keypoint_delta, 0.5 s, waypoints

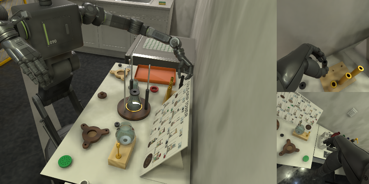R -339 394 588, 0 100 0, 88 0 -47, 96, tips 15 -12 123, 21 106 124, 4 106 125, -13 107 122, -28 104 102. L 300 664 1029, -24 81 -54, -91 0 41, 22, tips 16 -30 124, 22 -66 125, 5 -67 124, -10 -40 66, -21 -39 60. Base. Camera 803, 3 61 79, 100 -4 0

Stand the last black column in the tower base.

R500500500500500500500500500 L500500500520500491481500509t502478495i500510497m500512495r500500501l500500501 B500500500
